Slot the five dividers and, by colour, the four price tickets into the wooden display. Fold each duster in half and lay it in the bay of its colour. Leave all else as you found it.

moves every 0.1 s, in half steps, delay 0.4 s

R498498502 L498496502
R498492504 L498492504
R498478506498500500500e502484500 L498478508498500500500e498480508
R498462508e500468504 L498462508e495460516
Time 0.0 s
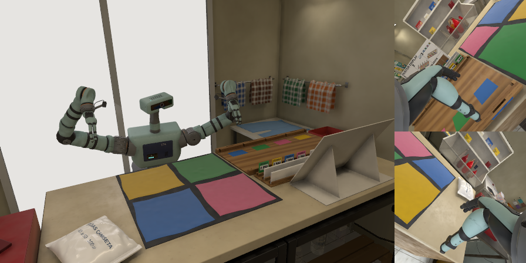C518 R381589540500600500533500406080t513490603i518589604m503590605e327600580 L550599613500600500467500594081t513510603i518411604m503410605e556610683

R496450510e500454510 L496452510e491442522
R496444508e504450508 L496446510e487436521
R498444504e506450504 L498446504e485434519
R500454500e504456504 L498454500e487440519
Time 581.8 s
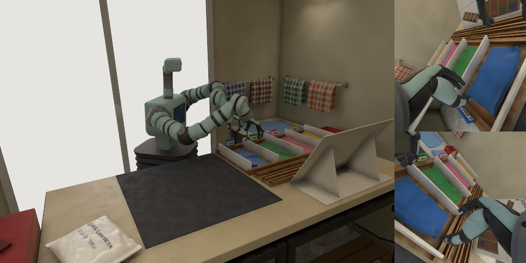C518 R565605557494600497592506539060t513503604i518576605m503576605e485597552 L549608599494600499401494489027t512480605i518441605m504441606e528560672

R460470502500514498500t500496500i500504500m500504500 L487468515500508500500t500507500i500493500m500493500
R458470504500516498500i500502500m500502500 L487468515500508498500t501502500i500499500m500499500
R454468504500518498500t500496500i500504500m500504500 L487468517500508498500t501506500i500494500m500494500
R450470502502520500500t500498500i500502500e463488484 L485470519500510498500t500502500i500498500m500499500
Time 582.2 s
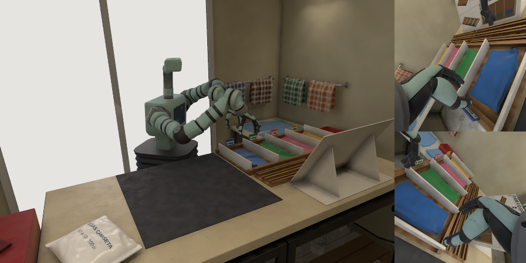C518 R559598556495600498595505531068t513499604i518580605m503580605e480594548 L548603600495600499400495493036t512485605i518436605m504436606e529557674

R448472504502520500500t500497500i500503500m500504501e457484484 L483472519500510498500t500507500i500493500m500493500
R450474504500518498500m500503500e451478484 L483472521500510498500t500502500i500498500m500498500
R448476504500518498500t500498499i500502499m500503500e451482486 L483472523500510498500t500507500i500494500m500493500
R448480504500518500500t500498500i500502500 L483474523500510498500t500503500i500498500m500497500
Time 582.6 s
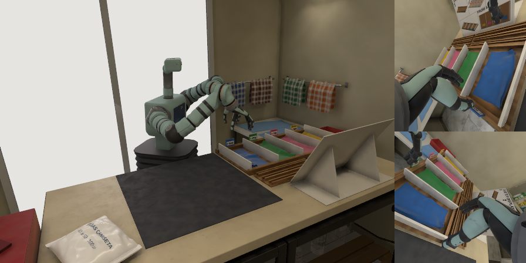C518 R550592556497600499598503519076t512495604i518584605m503583605e471591544 L545596603496600500400496499045t513490605i518432605m504432606e530552678

R452484506502518500500 L483478521500510500500t500508500i500492500m500492500
R456484506500516498500i500501500 L485478519500510500500t500503500i500497500m500497500
R458488506500516500500t500499500i500501500m500501500 L485482519500508498500t500508500i500492500m500493500
R460490504500514500500 L485484519500506498500t500504500i500496500m500496500
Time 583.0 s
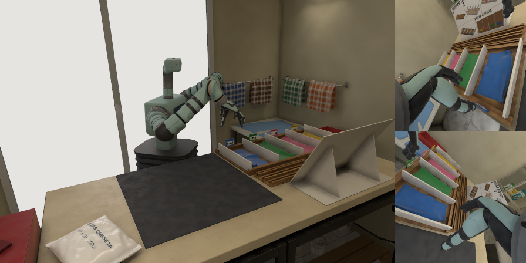C518 R539587556499600499600501504080t512492604i518587605m503588605e460587540 L542591607498600500400498507056t513495605i518426605m504427606e531548683

R464492502500512500500 L487486517500506498500t500508498i500492499m500491499
R468494503500512500500 L489488516500506500500t500504499i500497499m500495499
R470496505500512500500e466492500 L489490516500506500500t500505499i500496499m500494500
R474496505500510500500 L491490514500506498500m500497500
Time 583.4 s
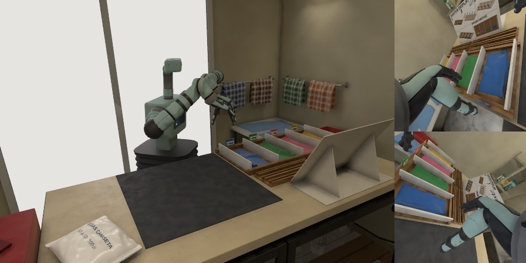C518 R529585557499600500600500491080t512490603i518589604m503589605e449582538 L539587610499600500401499515069t513502605i518420606m504420606e532545688

R484496503 L494492510
hold
hold
hold
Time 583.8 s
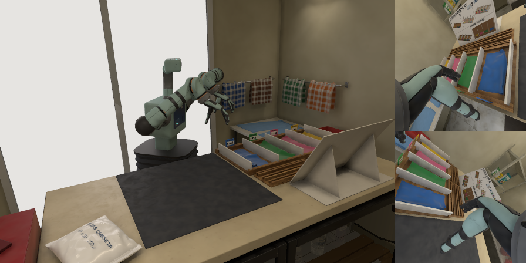C518 R522584557500600499598500481080t512489603i518589604m503589605e440579538 L536585613500600499402500520081t512509604i518413605m504412605e533543691

hold
hold
hold
hold
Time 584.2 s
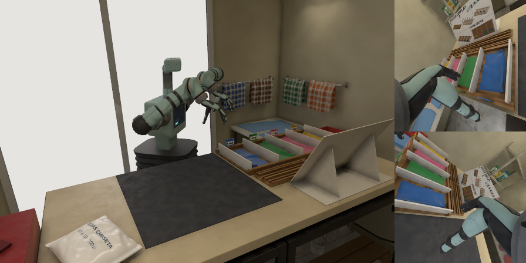C518 R520584557500600500598500479080t512489603i518589604m503589605e438578539 L535584614501600500402501521081t512510603i518411604m504410605e533542692

R498496504
hold
hold
hold
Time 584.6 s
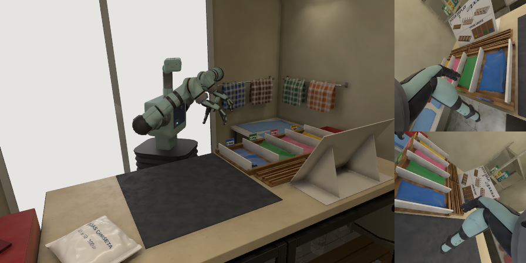C518 R520584557500600500598500479080t512489603i518589604m503589605e438578539 L535584614501600500402501521081t512510603i518411604m504410605e533542692

hold
hold
hold
hold
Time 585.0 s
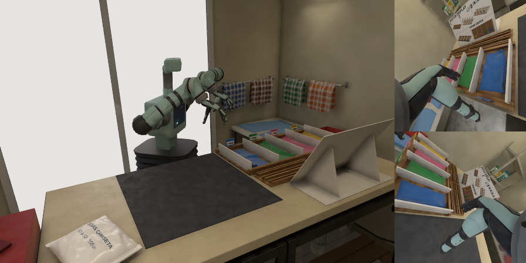C518 R520584557500600500598500479080t512489603i518589604m503589605e438578539 L535584614500600500402501521081t512510603i518411604m504410605e533542692

hold
hold
hold
hold
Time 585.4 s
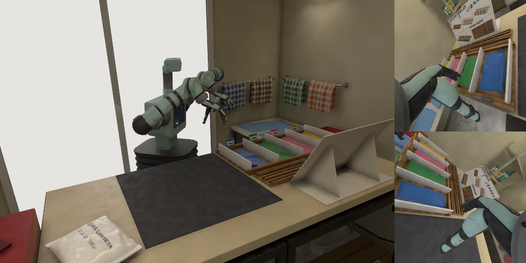C518 R520584557500600500598500479080t512489603i518589604m503589605e438578539 L535584614500600500402501521081t512510603i518411604m504410605e533542692

done
